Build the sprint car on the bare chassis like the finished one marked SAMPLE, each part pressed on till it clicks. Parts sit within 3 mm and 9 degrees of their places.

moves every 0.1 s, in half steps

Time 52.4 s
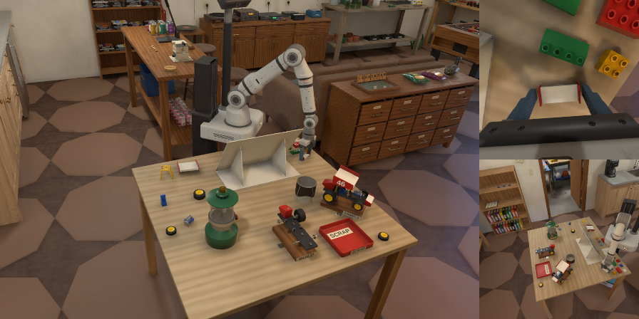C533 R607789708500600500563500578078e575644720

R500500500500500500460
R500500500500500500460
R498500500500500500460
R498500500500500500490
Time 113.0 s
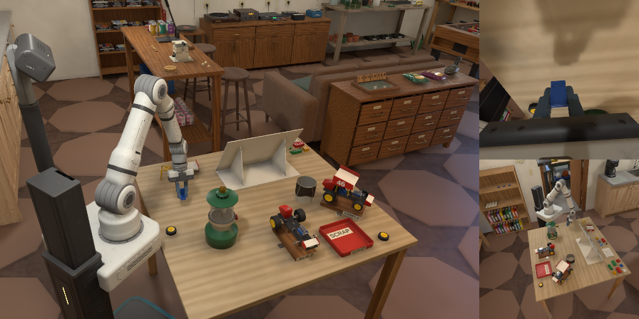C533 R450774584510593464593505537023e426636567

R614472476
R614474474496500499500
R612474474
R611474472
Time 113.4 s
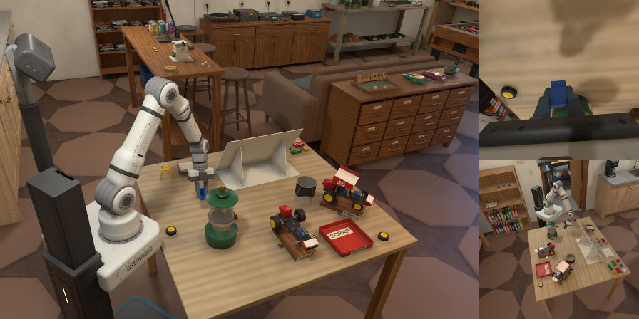C533 R473768579509592462593506537023e437636561

R613474470
R613476468500500500500
R610476466
R610476462500498498500
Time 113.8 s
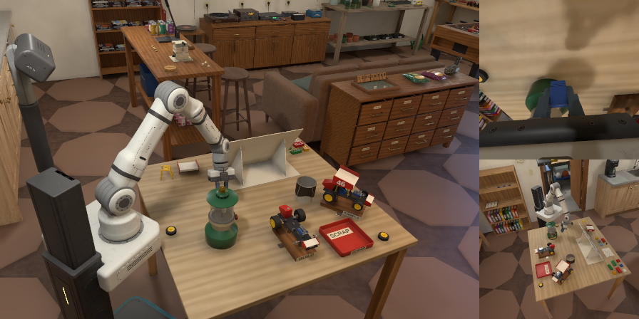C533 R493764573509592462593506537023e447638554

R609476459
R607476457502498498500
R607474457
R607474457502498498500
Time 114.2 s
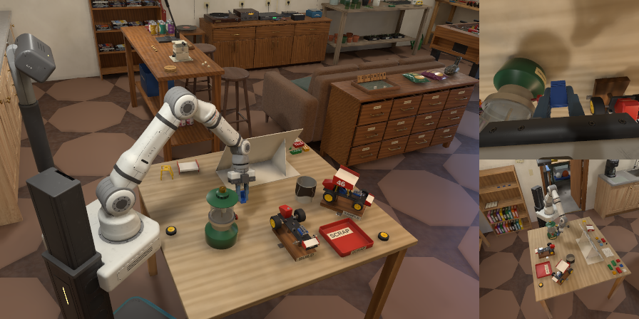C533 R518758563510592463593505538023e456640548

R607476455502498498500
R607478453502498498500
R604478451502498498500
R607482453503496495500
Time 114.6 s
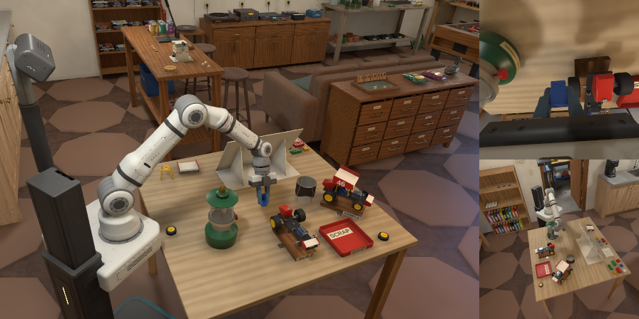C533 R540754554511593465592504539023e465645542

R607486453503496495500
R608494451503496495500
R604504451503496495500
R583524460504496497500
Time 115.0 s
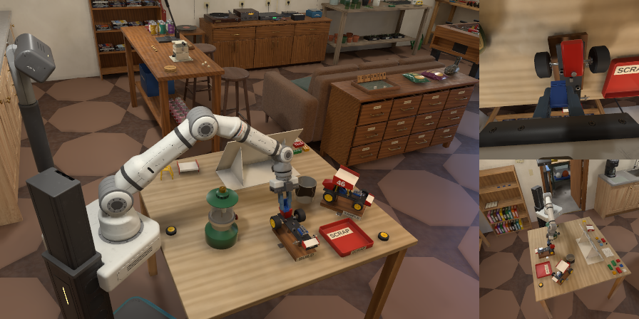C533 R561752543514594467591501541023e475654536

R557540474504496497500
R529544488
R510534497
R500518502500500500500
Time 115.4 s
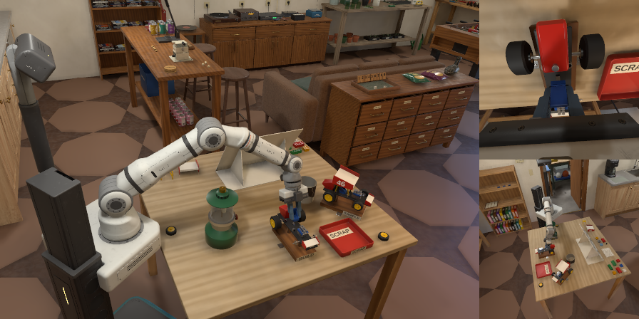C533 R569760540515594469590499543023e481662535

hold
R498502500
hold
hold
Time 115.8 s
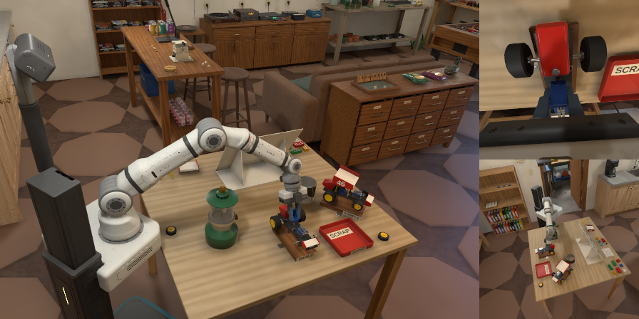C533 R569761540515594469590500543023e482662535

R500508498
R499520496498502500500
R499524496
R500520498
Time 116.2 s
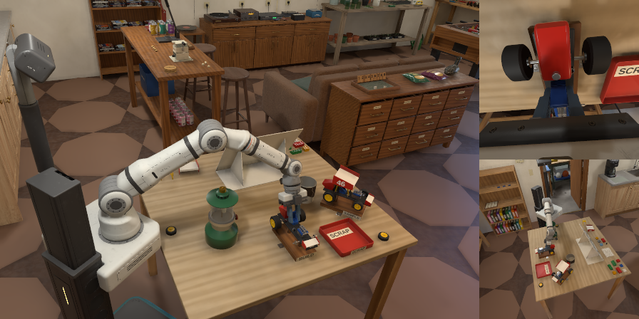C533 R569764539514594468591500542023e483664535

R500516500
R500516500
hold
hold
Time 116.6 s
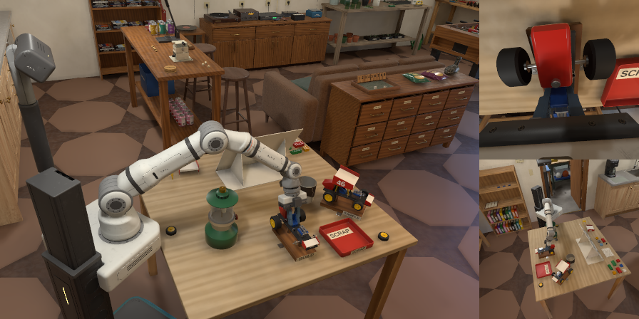C533 R569767539515594468591500542023e483665535

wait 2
R500512498
R499522496502500500500
R501530494502500502500
R501538494
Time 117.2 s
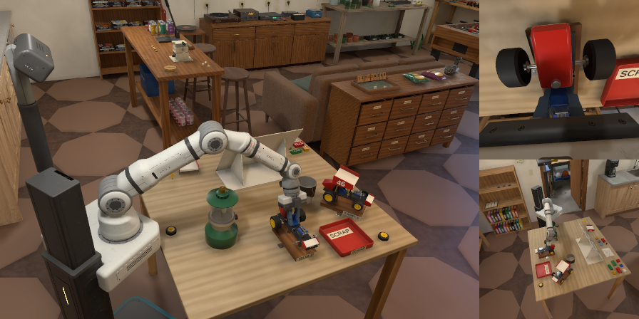C533 R569767539514594469591500542023e484666535

hold
hold
R499524496
R499510496498500500500
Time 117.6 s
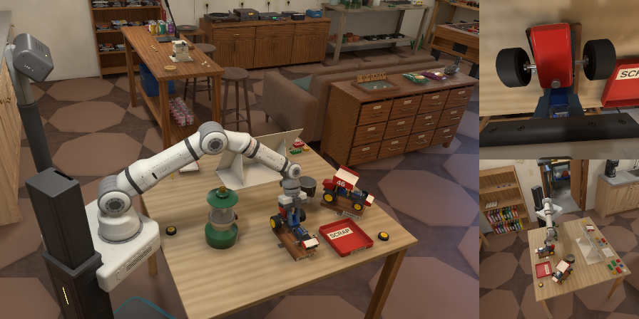C533 R569767539515594469591500542023e484666535

R498504498
R498498498
hold
hold
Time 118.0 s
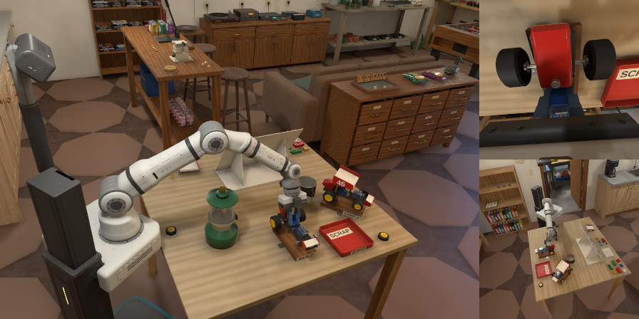C533 R569767539515594469591500542023e483665535

R498500498500500500510
hold
R500502498
hold
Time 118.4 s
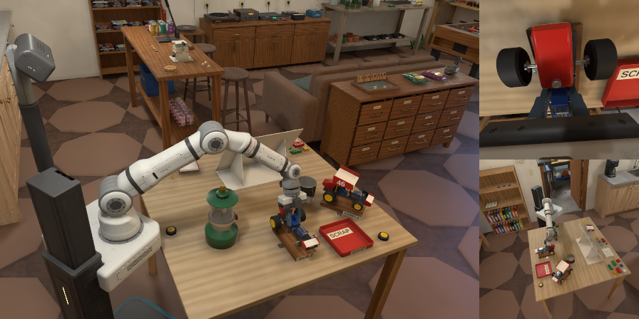C533 R569767539514594469591500542033e483665535

R500500500
hold
hold
hold
R500488500
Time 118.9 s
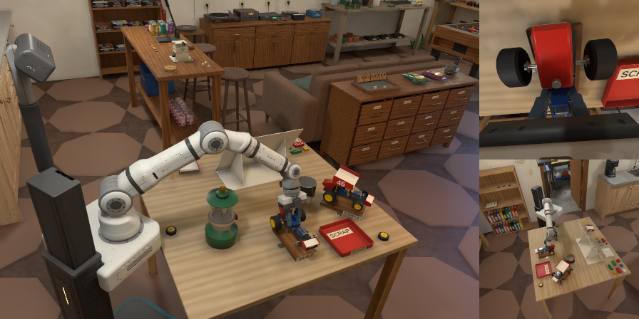C533 R569767539515594469591500542033e483665535

R500470500500500500529
R500448500
R495434505500498500500
R473438522503486504500
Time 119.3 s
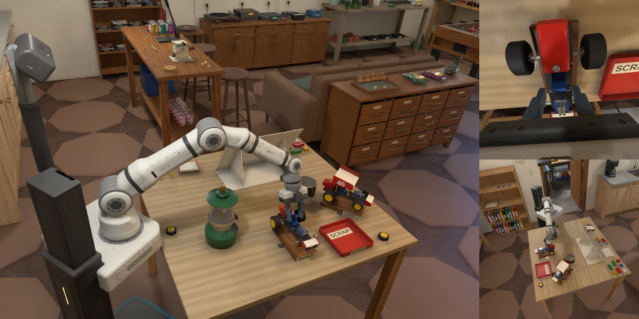C533 R569758539515594469590500543049e481660534

R446456544503474508500
R422474563503472508500
R409488573501474508500
R404498576501476510500
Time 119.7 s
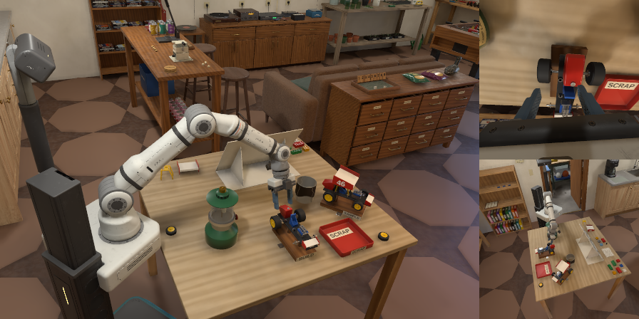C533 R555752551515595473581503558062e471649538

R403502574501478510500
R405506574503478510500
R403508574503478508500
R405510574503478508500
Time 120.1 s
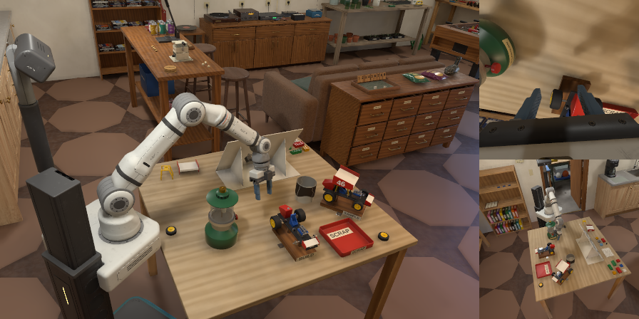C533 R535753567514596477570507571062e461642544

R403510574503478510500
R403512574503478510500
R403512572503478508500
R403512572503478508500
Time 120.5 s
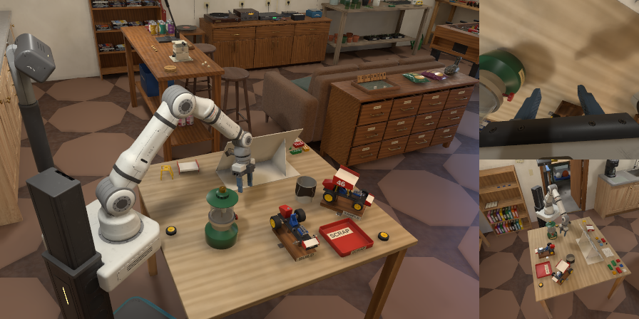C533 R515755582512597481558509581062e451638550

R401510570503480508500
R400510568503480508500
R400510568505478507500
R400510568505478507500
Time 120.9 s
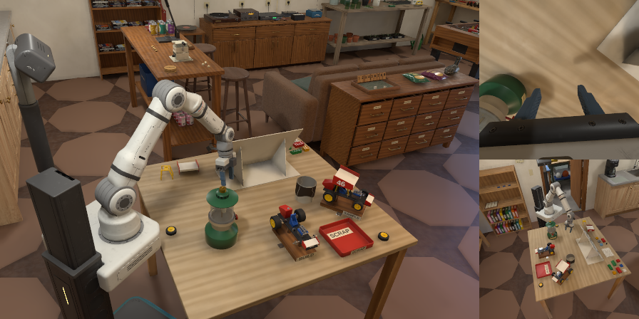C533 R495757597510598485544509589062e443636556

R398510567505478507500
R399512569505478507500
R398512567505478507500
R398512565503478506500
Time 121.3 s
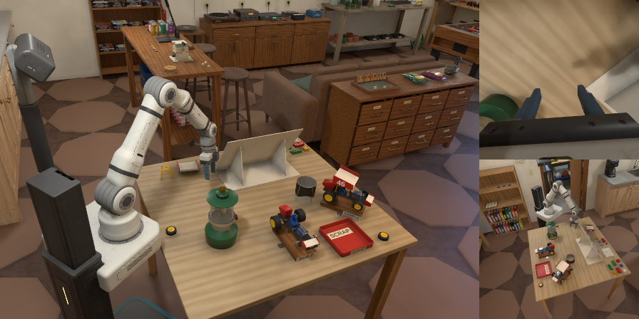C533 R475760611507599489529508595062e434636562

R398512565505478505500
R398512565505478507500
R398512563505478507500
R396510563505478505500
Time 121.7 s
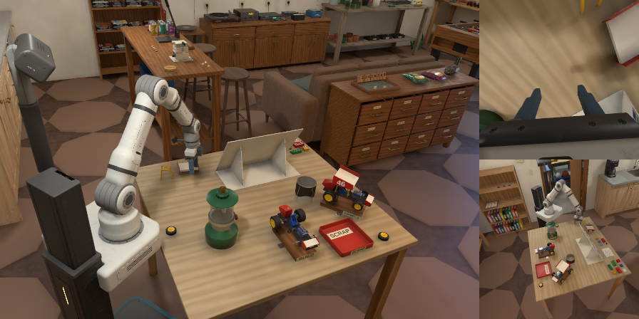C533 R454762624505600493514507599062e425637569

R396510563507478505500
R395512561507478507500
R397516559507478507500
R405516556507480505500
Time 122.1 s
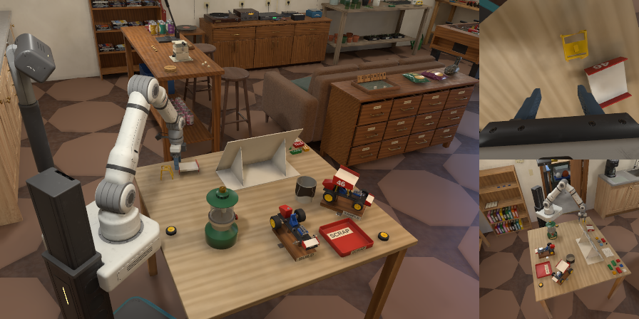C533 R432765637502600497497503600062e415640575

R416514548505484503500
R438510533503488504500
R460508520503492504500
R483504508502496502500
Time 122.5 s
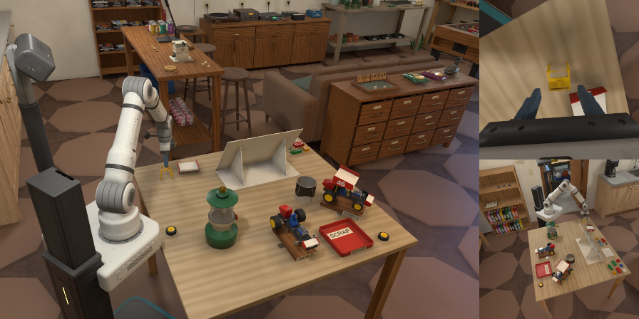C533 R419767645500600500488500599062e409643580

hold
hold
R500500500
R500502500
R502510498
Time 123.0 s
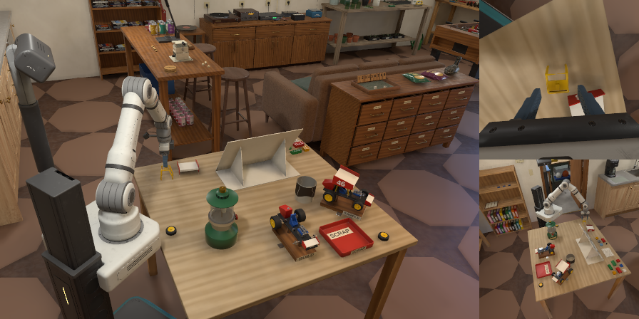C533 R418768645500600500488500599062e409643580

R501522496500502500500
R502546498
R502562500
R502564500
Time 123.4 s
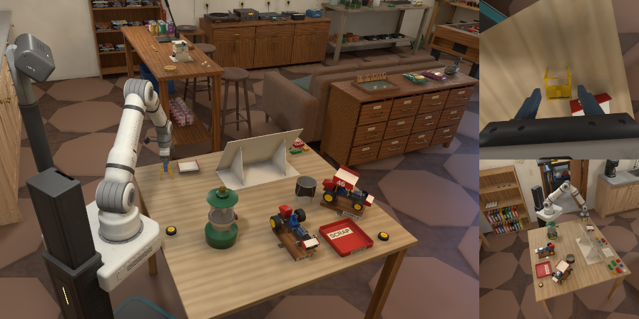C533 R418776645500600500488500599062e409647584

R500550498
R500534498
R500522500
R500512500
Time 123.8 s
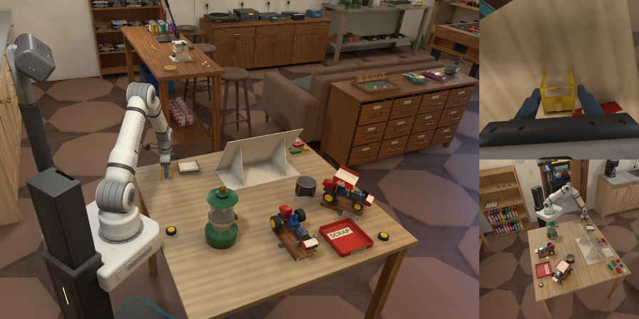C533 R418784645500600500488500599062e410652588

hold
hold
hold
R500500500500500500460
R500500500500500500460
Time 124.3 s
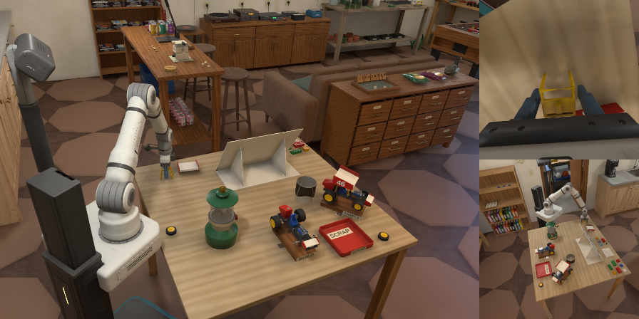C533 R418785645500600500488500599062e410652588

R500500500500500500460
R500498500500500500460
R500498500500500500460
R500498500500500500490
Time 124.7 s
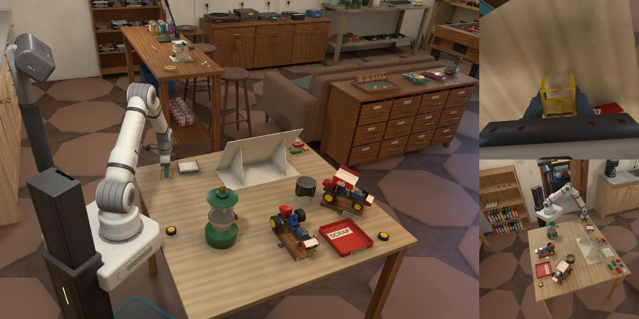C533 R418785645500600500488500599044e410652588

R500500500500500500490
R500500500500500500490
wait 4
R500488500
R502474498500502500500
R517458490500510502500
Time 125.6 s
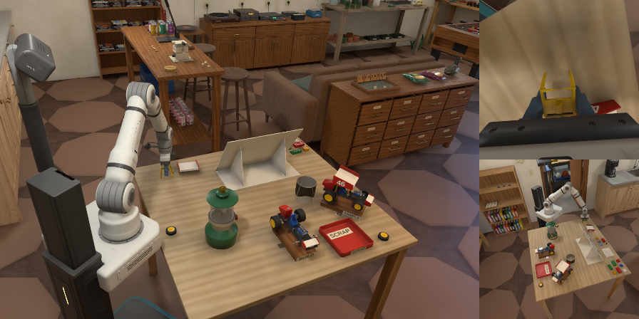C533 R419782644500600500490500599044e410651587

R535450477498518502500
R563452463498522502500
R584462448496524501500
R595470440496524501500
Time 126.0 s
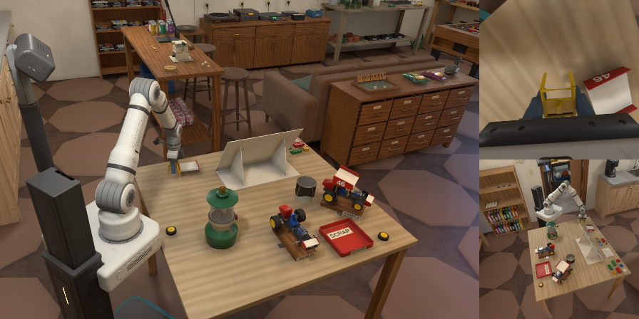C533 R432773636499600499506501600044e416644579

R598474438496522501500
R598476436498520500500
R598476436498520500500
R596476436498520500500
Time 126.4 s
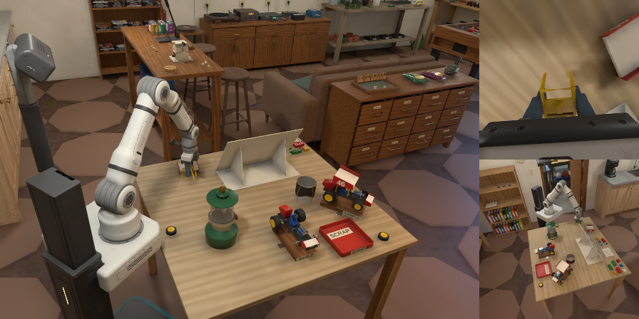C533 R452768623497600498520502598044e426639570

R596476438498520498500
R598478438498520498500
R598478438498520500500
R598478438498520500500
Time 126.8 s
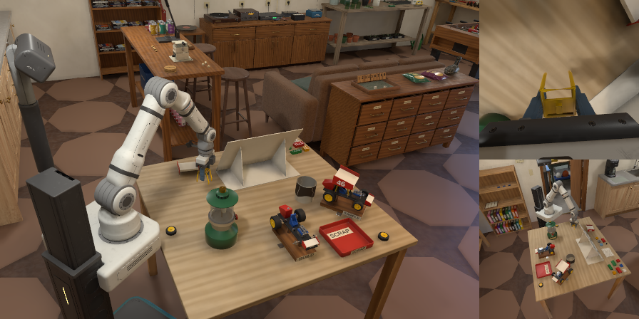C533 R472763610497600498534503594044e435636562

R596478436498520498500
R596478436498520498500
R598478436500520498500
R598480436500520500500
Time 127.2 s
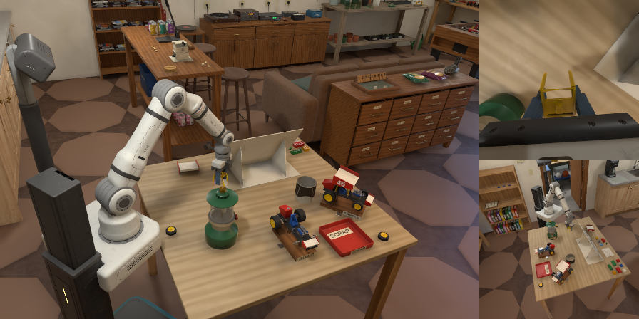C533 R492759596497600498547504588044e444635553

R596480436500520498500
R596482434498518498500
R596482434500518498500
R596482434500520498500
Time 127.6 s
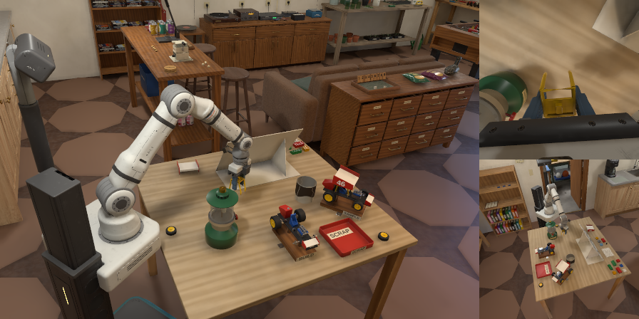C533 R512755583497600498559503581044e452637546

R596480432500522498500
R594480432500520498500
R594482432500520498500
R596482432500520498500
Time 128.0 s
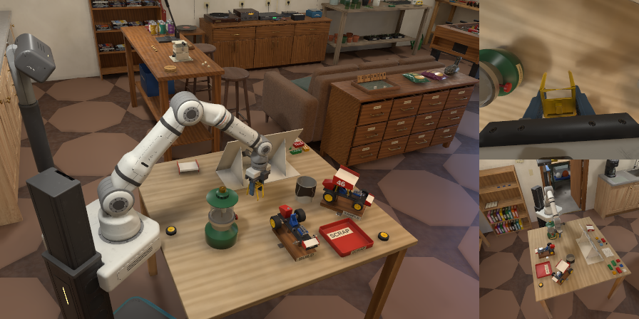C533 R531751569497600498570503571044e461640539

R595484430500520498500
R595482430499520496500
R593482430499520496500
R593484430501522496500
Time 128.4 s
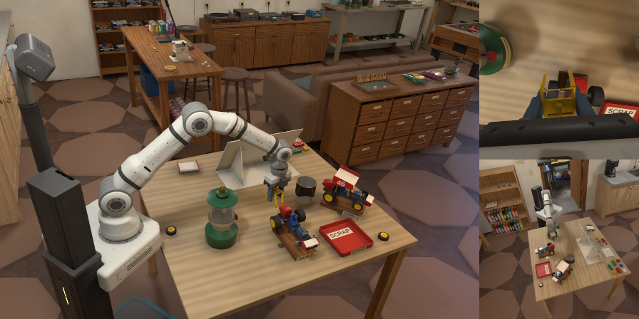C533 R551747554499600499580502560044e470646532

R593488430502522498500
R590496433502526498500
R579508441502528498500
R549532461502520498500
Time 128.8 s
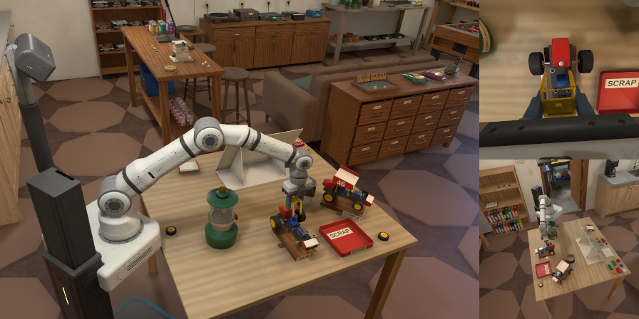C533 R568748541500600500590500544044e480657526

R522554483500510498500
R504554497
R500538502
R498518500500500500500
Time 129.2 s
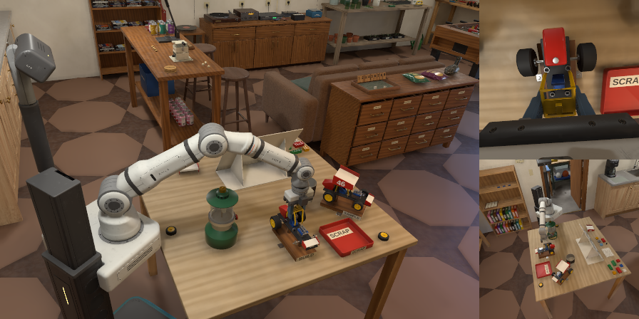C533 R569757540501600500591500543044e484662525

hold
hold
hold
R500510500
R500520500
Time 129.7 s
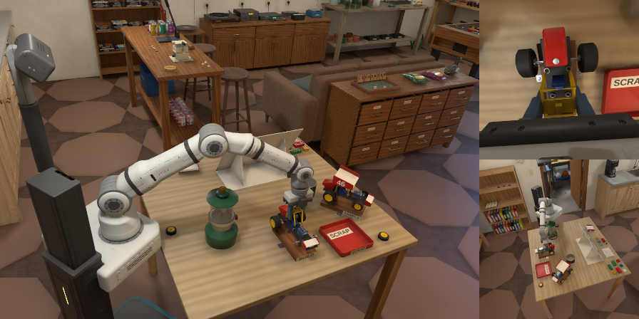C533 R569759540500600500591500542044e484663525

R500526500
R500520500
R498518500
R500514500
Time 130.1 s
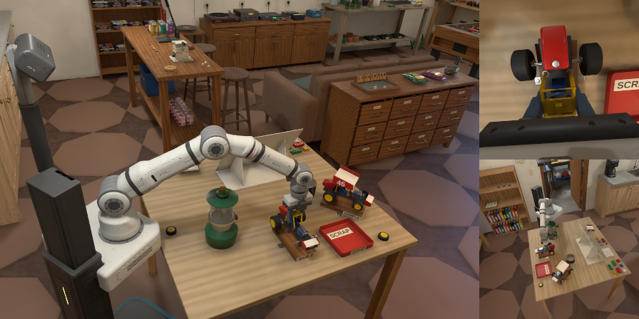C533 R569763540500600500591500542044e485665525

R500510500
hold
hold
R500514500
R500524500
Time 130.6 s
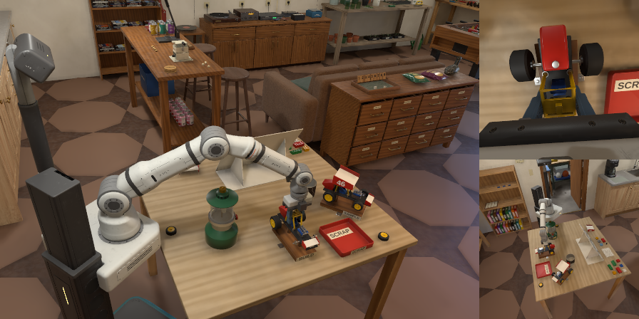C533 R569764540501600500591499543044e486665526

R500532498
R500540500
hold
R500536498
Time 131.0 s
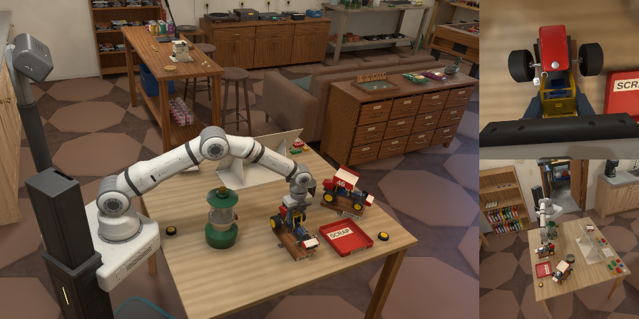C533 R569764540502600500590498543044e486666526

R498524498
R498512498
R498508498
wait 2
R500504498500500502500
R500500500500500500500
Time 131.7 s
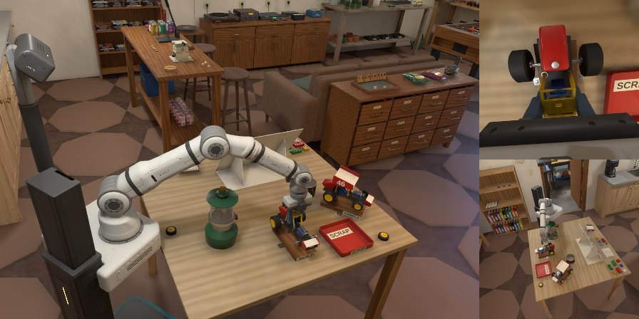C533 R569764540502600500590498543044e485665526

R500498500
hold
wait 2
R500500500500500500515
R500502500
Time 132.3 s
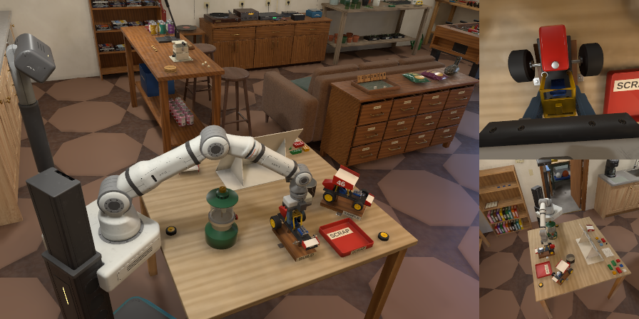C533 R569764540502600500590498543046e485665526

hold
hold
hold
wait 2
R500488498
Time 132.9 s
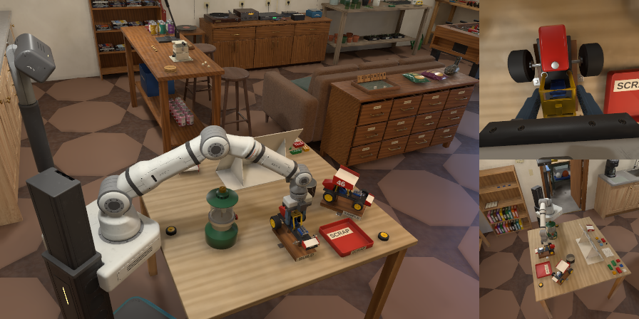C533 R569764540502600500590498543059e485665526

R500472498500500500540
R500448500500500500540
R498434502500502500540
R495438505500512500540
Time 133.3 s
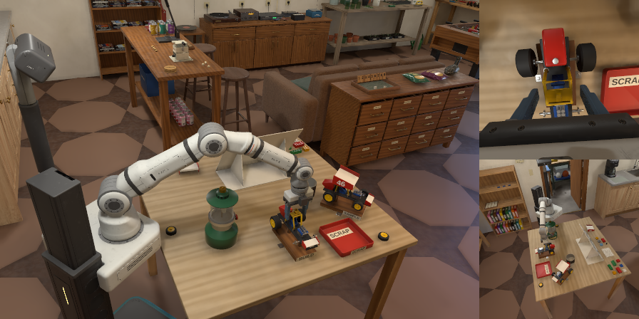C533 R569755540502600500591498542075e483661525

R491452509500522502535
R485462520498532502500
R476466532498538502500
R466468545498540502500
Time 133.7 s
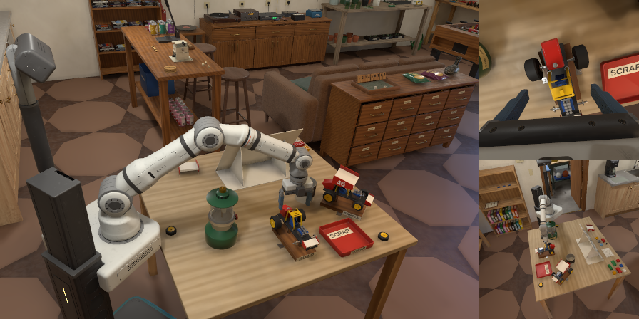C533 R567747543501600499597499526106e479656527

R461468552501540504500
R456468559501540504500
R450468563499542504500
R445468568499540504500
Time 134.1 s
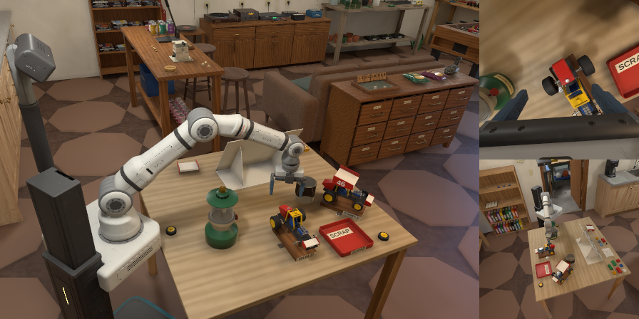C533 R557740556499600499600501493110e474650532

R445468570499540504500
R443468569501540504500
R443468571500540502500
R441470571500540502500
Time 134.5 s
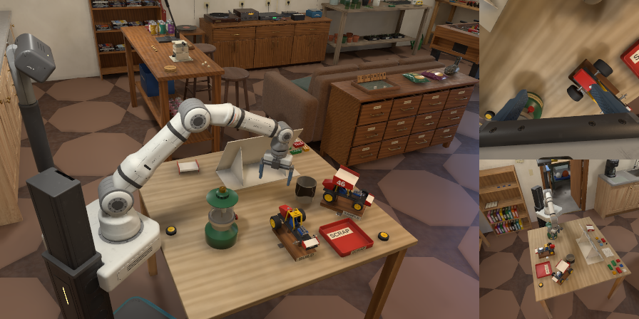C533 R546733570496600499594503465110e466645538

R441470573501540504500
R441470571501542504500
R441470571501542504500
R441470571500540502500
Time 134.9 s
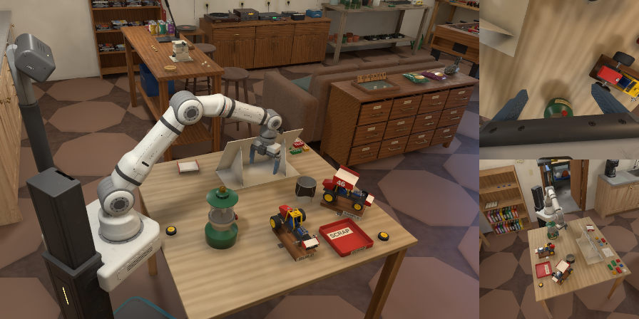C533 R534727585495600500580505440110e459640543

R439470571500540502500
R439470571500540502500
R439472571500540502500
R437474571502540502500
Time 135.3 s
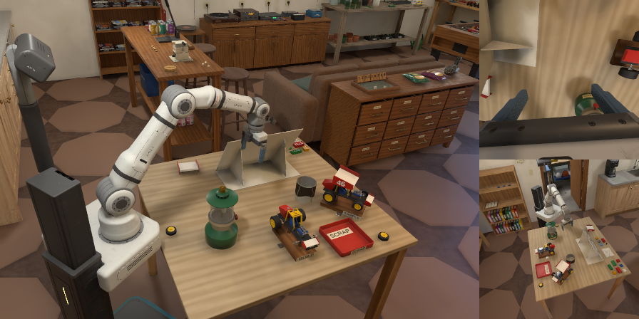C533 R522721600494600502559505420110e452637547

R437476571502540500500
R437478569502540500500
R437484567500542502500
R436490565500542502500
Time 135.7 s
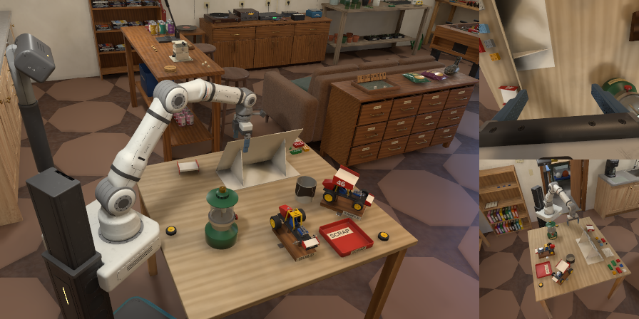C533 R509717615495600504534506406110e445635552

R436496563502540500500
R436504561502540500500
R440512559500540500500
R441524557498540502500
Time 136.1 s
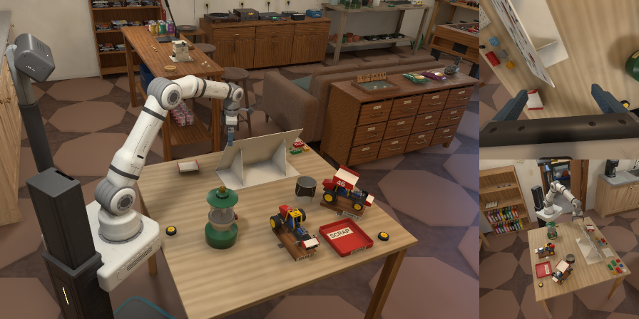C533 R496718627497600506505506400110e439634556

R441532553498540502500
R442540548498542500500
R444546546498542500500
R444554546498540500500
